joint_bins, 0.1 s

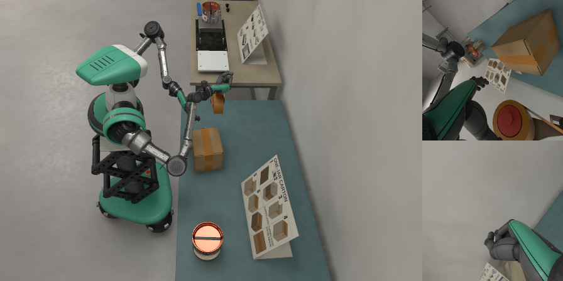R joints 65 39 -32 121 25 -55 150, 577 -71 1303, 50 82 27, 86 -45 -25, 0, tips 34 65 102, 20 42 64, 5 41 64, -10 37 60, -22 34 59. L joints 133 36 -116 137 19 -39 -4, 443 -71 1099, 96 -26 -9, 27 87 41, 96, tips 14 30 113, 21 -123 114, 4 -124 114, -13 -121 112, -29 -118 92. Torso joints 237. Base. Camera 194 -1206 2209, 17 62 -77, 97 -22 4

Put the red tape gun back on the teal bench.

128 128 128 128 128 128 128 0 128 128 128 128 128 128 128 128 128 128 128 128 128 128 128 128 128 128 128 128 128 128 255 128 128 128 128 128 128 128 128 128 128 128 128 128 128 128 128 128 128 128
